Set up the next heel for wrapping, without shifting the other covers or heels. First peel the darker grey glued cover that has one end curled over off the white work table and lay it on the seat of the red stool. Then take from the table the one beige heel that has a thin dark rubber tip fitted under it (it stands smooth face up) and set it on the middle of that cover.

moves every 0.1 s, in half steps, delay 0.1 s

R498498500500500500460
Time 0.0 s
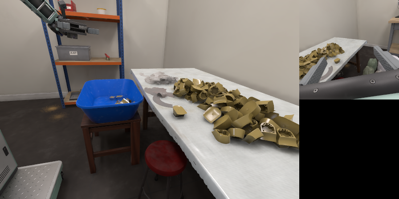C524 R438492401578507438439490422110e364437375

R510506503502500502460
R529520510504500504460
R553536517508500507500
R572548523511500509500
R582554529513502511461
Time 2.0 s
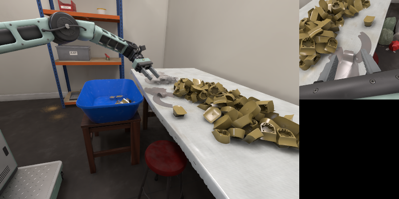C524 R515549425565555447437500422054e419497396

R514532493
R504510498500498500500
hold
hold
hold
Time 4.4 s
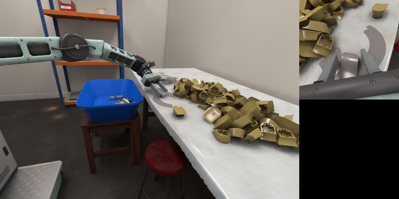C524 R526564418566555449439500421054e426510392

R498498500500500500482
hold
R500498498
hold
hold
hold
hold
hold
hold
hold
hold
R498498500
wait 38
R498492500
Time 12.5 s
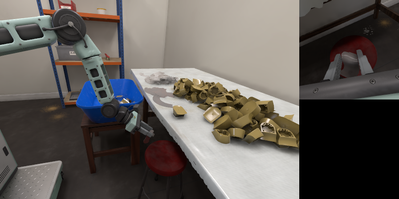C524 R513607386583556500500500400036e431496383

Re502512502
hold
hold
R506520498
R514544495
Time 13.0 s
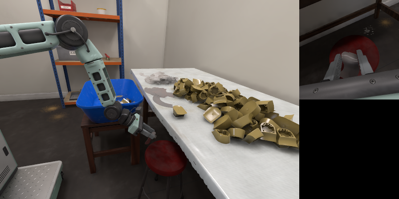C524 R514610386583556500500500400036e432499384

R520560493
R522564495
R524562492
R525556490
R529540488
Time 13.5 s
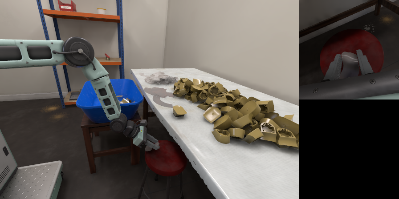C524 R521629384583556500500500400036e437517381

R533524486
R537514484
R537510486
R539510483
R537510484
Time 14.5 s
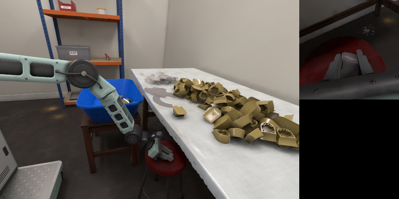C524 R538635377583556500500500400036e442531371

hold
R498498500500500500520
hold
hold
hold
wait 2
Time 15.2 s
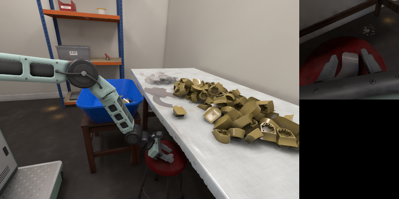C524 R538635377583556500500500400056e442531371

R486482501500500500528
R470468500
R446470499
R424482499
R412478500
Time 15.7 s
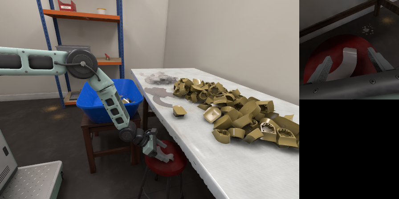C524 R526630377583556500500500400084e441520375

R416466497
R431442490
R443420488e479410513
R451408487e476406508
R455406487500500498500e476402498
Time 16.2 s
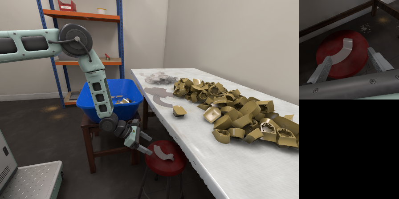C524 R508613375583556500500500400084e436498379

R467402484500496498500e475404490
R479398483500494500500
R493398482500492500500
R503396480500488500500
R507402480500486500500e493408418
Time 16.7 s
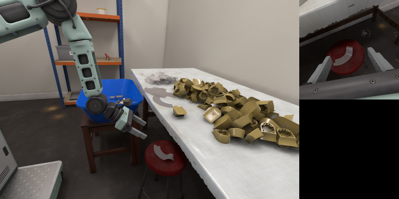C524 R503586371583556506508500400084e430472371

R509404481500488500500e507408367
R511400483500486500500e507414335
R515396483500486500500e494426340
R525402486500486500500e482446371
R542412491500486498500e482464401
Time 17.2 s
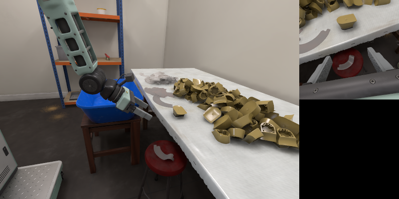C524 R507560366581556516520500402084e428451334

R562442500e501494430
R576470505502496500500e525522448
R567490508e530532466
R549498507500498500500e525528480
R526500506e515518489
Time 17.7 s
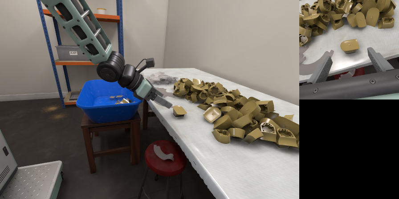C524 R524552367580556520524500403084e432454322

hold
hold
hold
R514512503e517520491
R528526506500498500500e531538484
R533528508
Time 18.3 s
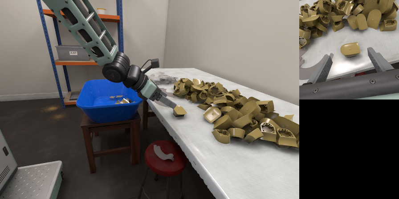C524 R528555368580556520525500403084e436459320

R531526510500498498500
R529524510
R529522508500498500500
R527520508
R522516507
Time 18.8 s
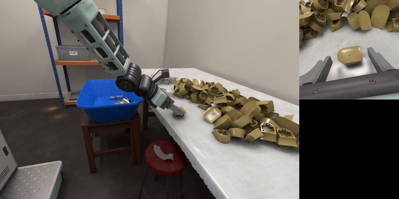C524 R536562370580556522526500404084e443468321

R512508505
hold
R498498500
hold
R498498500500500500468
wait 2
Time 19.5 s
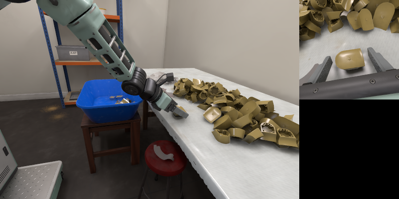C524 R539564371580556522527500404084e444470322

hold
hold
hold
R496494500
R492476499
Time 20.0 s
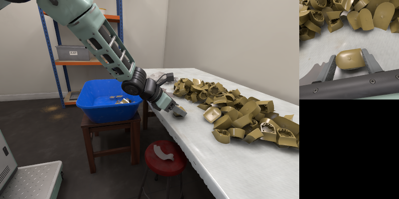C524 R539564371580556522527500404058e444470322

R484458497500502500490
R458460495
R431476492500504500500
R411488488500506500500
R399498486500508500500
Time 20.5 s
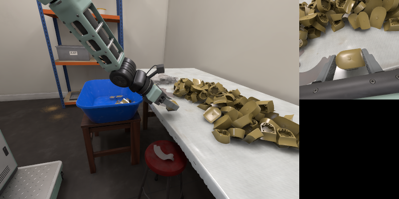C524 R525557369580556520524500403058e436459320

R397510491500510500500
R402524496500510500500
R424552509500512500500
R453580523500514500500
R474596530500514500500
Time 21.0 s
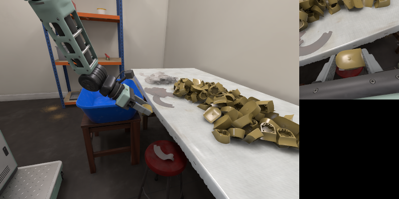C524 R504568369582556511513500401058e438461324

R484600533500514500500
R490598531500514500500e549598547
R490598533498512500500e541600547
R498598530500510500500e533602548
R508594528500508498500e527598540
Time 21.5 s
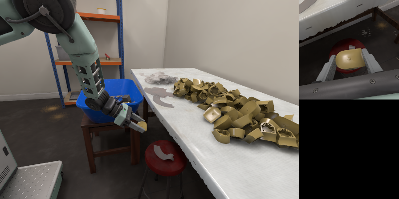C524 R501595378583556501501500400058e450487338

R521592523500506500500
R531584518
R539582516
R547578513e507584512
R555566511e504580506
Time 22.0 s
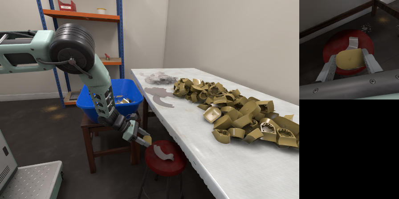C524 R511619383583556499498500400058e453511345

R563554508
R558532504
R548512501
R526500500
hold
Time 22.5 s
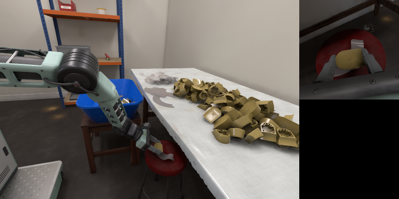C524 R524628384583556499499500400058e453522346

hold
hold
R514504497500502498500
R526512496
R524516498
R516514499
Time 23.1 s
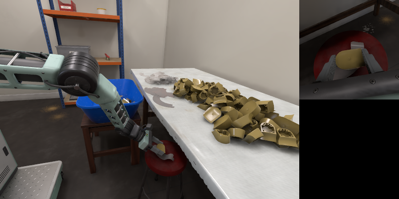C524 R528630383583556498498500400058e453526347

R506514500500500500500
R500512500
R498506500
hold
R500498500
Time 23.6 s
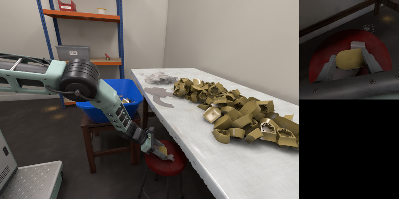C524 R529633383583556498498500400058e452529347

hold
R498498500500500500522
hold
hold
hold
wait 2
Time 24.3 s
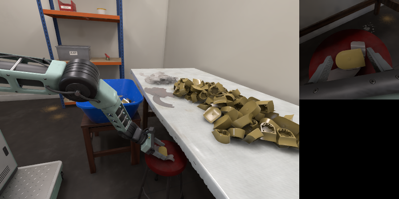C524 R529634383583556498498500400080e452529347

R498496500
R486486501
R472476502e505474490
R464472502
R462472500
R452476501
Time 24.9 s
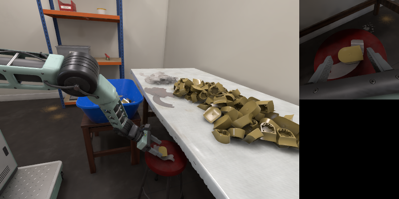C524 R521627384583556498498500400080e453522346

R444480502
R432486502
R426488501
R436492502e502488502
R454494503e500498500
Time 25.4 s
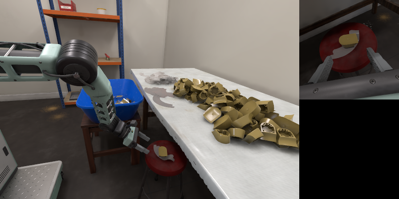C524 R505625384583556498498500400080e453516347

R476498502
hold
hold
hold
hold
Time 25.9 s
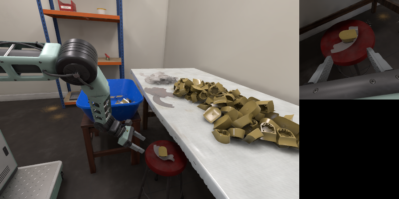C524 R502625384583556498498500400080e453516347

hold
hold
R500498500
hold
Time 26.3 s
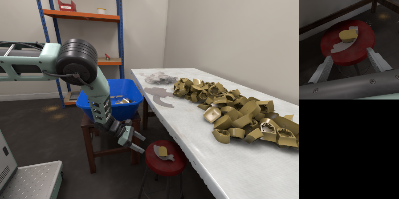C524 R502625384583556498498500400080e453516347

hold
hold
hold
hold
hold
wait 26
done
